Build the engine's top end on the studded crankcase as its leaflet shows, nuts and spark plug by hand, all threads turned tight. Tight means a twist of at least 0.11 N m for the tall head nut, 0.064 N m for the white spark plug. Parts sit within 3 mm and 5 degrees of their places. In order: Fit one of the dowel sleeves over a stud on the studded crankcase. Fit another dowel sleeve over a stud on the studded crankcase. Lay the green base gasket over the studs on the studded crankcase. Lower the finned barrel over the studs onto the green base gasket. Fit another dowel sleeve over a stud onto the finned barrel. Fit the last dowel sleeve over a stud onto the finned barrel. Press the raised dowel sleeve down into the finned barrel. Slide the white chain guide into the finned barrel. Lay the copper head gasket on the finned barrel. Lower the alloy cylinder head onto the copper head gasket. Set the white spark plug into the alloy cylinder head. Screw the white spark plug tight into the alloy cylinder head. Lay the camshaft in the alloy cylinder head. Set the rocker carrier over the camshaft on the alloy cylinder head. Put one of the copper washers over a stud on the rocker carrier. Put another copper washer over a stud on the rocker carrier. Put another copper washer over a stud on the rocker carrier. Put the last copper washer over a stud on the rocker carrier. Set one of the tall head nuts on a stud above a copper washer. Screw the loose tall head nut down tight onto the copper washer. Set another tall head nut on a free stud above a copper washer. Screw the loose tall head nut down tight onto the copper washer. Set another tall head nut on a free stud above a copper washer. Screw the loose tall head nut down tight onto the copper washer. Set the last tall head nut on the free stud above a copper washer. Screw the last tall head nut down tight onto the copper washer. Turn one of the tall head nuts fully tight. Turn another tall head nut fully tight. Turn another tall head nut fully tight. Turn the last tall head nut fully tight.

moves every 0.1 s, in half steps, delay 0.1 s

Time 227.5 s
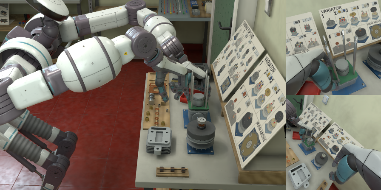C529 R525649519499600500596501529009t521538653i523579654m509554593e398623471 L560699603497595468400499505034t522474653i522394655m509445579e491636730

hold
L502504500
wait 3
Lt499494499i500507500m500499501
Lt499504500i500503500m500500506
Lt499515500i500499500m500501511
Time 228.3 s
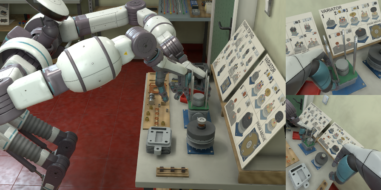C529 R525649519499600500596501529009t521538653i523579654m509554593e398623471 L560699603497595468400499505034t522474653i522394655m509445579e491636730

Lt499519500i499497500m500499509
Lt499519500i499495500m500500507
L500504500t500508500m500500504
hold
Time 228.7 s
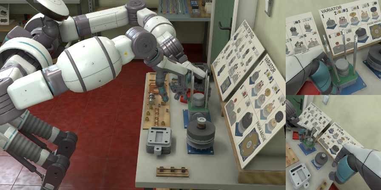C529 R525649519499600500596501529009t521538653i523579654m509554593e398623471 L560699603498595468400499505055t521493653i521392655m509445591e491636730

Lt500499500i500498500
L502490508e495486507
L503470524i500498500
L502442540
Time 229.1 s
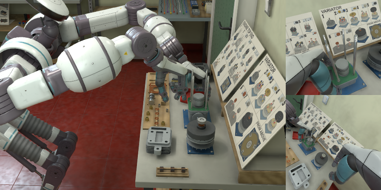C529 R525649518499600500596501529009t521538653i523579654m509554593e398623471 L560698605498595468400499505055t521493653i521390655m509446593e490634732

L500422551i500501500e478464541
Re500502500 L501408553e474456542
L502404549e473456538
L503412544e476462531
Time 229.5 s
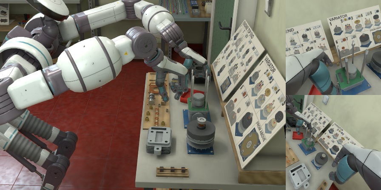C529 R525649519499600500596501529009t521538653i523579654m509554593e398623471 L561683614498595468400500505055t521493653i521390655m509445593e486628739

L503426536e482472522
L503450524e488480513
L500478510
hold
